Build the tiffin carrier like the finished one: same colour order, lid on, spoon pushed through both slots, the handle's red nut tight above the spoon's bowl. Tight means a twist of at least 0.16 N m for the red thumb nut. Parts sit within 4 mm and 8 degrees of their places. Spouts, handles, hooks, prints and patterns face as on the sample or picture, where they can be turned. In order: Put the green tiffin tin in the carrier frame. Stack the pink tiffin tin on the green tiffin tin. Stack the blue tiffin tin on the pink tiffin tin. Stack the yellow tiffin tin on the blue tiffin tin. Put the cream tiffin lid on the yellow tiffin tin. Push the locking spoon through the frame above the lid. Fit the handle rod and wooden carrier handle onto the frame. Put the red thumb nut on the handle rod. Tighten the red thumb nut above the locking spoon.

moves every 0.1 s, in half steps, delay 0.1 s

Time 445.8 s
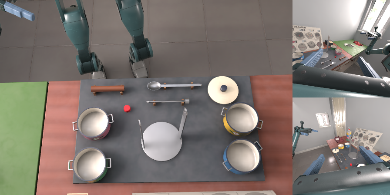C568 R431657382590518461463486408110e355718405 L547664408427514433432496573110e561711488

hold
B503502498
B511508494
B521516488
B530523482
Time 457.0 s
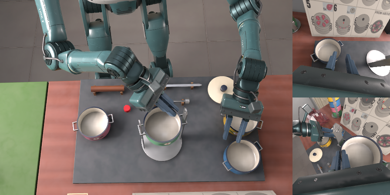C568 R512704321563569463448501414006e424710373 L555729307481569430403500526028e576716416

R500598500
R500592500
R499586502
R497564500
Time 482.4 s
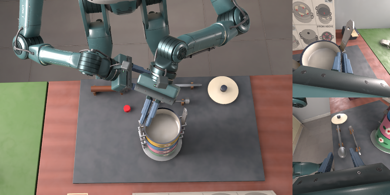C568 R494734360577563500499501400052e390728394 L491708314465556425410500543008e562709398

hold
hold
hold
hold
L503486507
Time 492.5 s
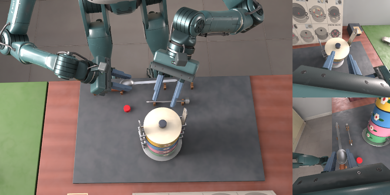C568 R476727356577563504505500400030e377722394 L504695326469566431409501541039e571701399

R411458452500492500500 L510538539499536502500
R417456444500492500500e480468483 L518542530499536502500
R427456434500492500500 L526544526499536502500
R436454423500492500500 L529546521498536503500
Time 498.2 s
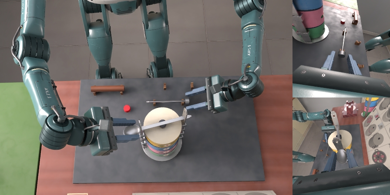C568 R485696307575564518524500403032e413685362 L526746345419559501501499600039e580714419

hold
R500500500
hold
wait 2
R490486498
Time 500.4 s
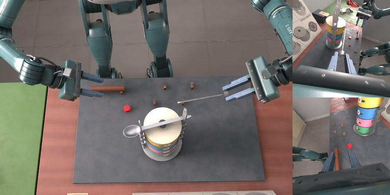C568 R456725352579562502502500400039e364717402 L549701332420559486483499598021e586693410

R488540528500504500500 L544448469500492500500
R494522513 L524458473500494500500
L504474481
L495490489
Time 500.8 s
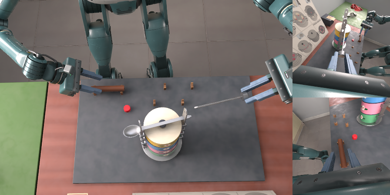C568 R453734358579561499499500400039e359718412 L557691326421559482478499597021e584685404

L497498498500498500500
hold
hold
R509510501
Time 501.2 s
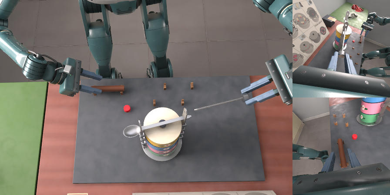C568 R453734358579562500499500400039e360718412 L557689325421559481476499597021e584684403

R516520502501500498500
R525530503
R527536500
R524532500
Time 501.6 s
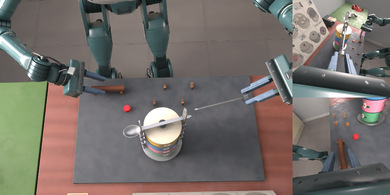C568 R457738358579561500499501400039e362720412 L557689325421559481477499597021e584684403

R517522500
R509512501
hold
R500500500
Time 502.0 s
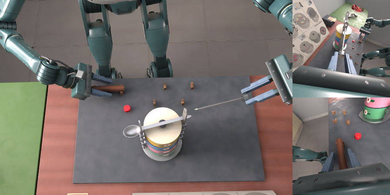C568 R461743358579561500499501400039e365723411 L557689325421559481477499597021e584684403

R500500500500498500460
hold
hold
hold
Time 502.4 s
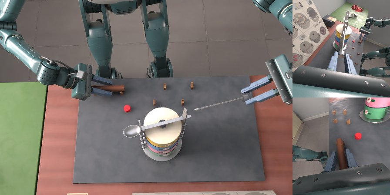C568 R461743358579561501500501400025e365723411 L557689325421559481477499597021e584684403

hold
hold
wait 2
R500482500
R502460497e504496488
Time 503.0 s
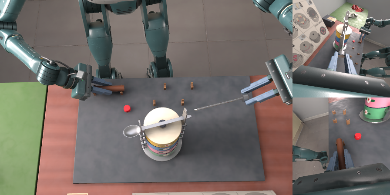C568 R461743358579561500500501400019e365723411 L557689325421559481477499597021e584684403

R513440485500498500500
R528430471500496500500
R539424459500494500500
R546418452501494498500
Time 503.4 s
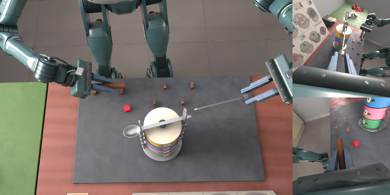C568 R464732355579561502502501400019e368722404 L557689325421559481477499597021e584684403

R550418450501492498500
R550418447500492500500
R551418445500492500500
R552418446498492499500
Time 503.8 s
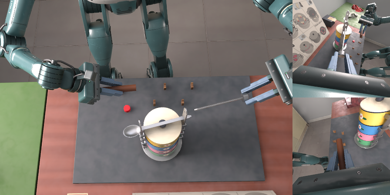C568 R474715345579561507508501400019e381717386 L557689325421559481476499597021e584684403

R554418445498492499500
R554420445500492500500
R555420443500492500500e581432444
R554422445498492499500
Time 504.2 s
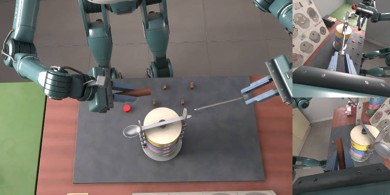C568 R485697333578561512514501401019e396704371 L557689325421559481476499597021e584684403

R555426446498492499500
R555436446500492500500
R551452448500494500500
R546468452497496500500
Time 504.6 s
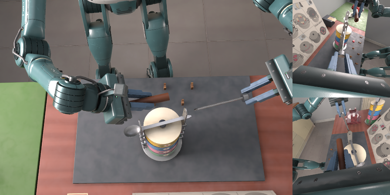C568 R497681321577561518521501402019e414687362 L557689325421559481476499597021e584684403

R535490464
R522508476
R509512487500500500500
hold
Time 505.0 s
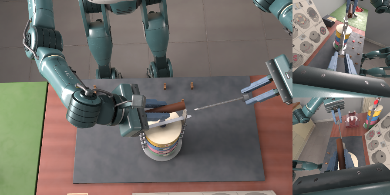C568 R505677314577562518523500403019e425675361 L557689325421559481477499597021e584684403

hold
hold
hold
hold
R498500499
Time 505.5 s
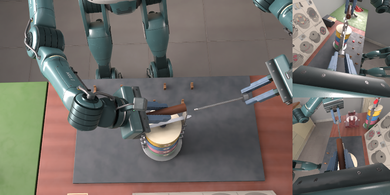C568 R505678313576562519523501403019e426674361 L557689325421559481477499597021e584684403

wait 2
R500500500
hold
R500502500 L498500499
R500508500 L492500497
R501514498 L485500497
R501522498 L482500497
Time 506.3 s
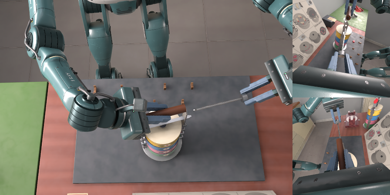C568 R505679313576562519523500403019e426675361 L556689324421559481476499597021e584684403

R502528501 L485500497
R500532500
R500530500
R500518500 L500500500
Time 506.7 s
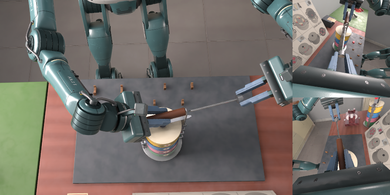C568 R505685312577562519523501403019e425678361 L553689324421559482477499597021e583684402

hold
hold
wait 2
R500500503
hold
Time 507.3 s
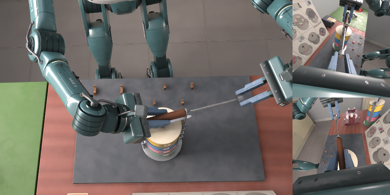C568 R505687313577562519523501403019e425680361 L553690324421559481477499597021e583684402

R500500500
hold
hold
L496500499
L491500499
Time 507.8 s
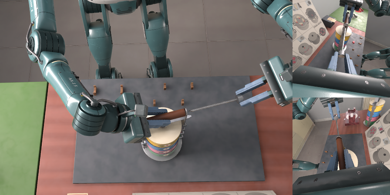C568 R505687313577562519523501403019e425680361 L553690324421559481477499597021e583684402

L487500498
L487500498
L487500498
L488500496
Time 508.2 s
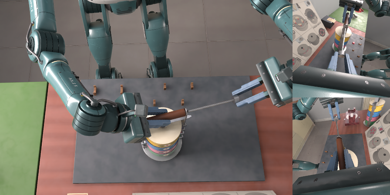C568 R505687313577562519523501403019e425680361 L550690323421559482477499597021e583685402

hold
hold
L500498500
hold
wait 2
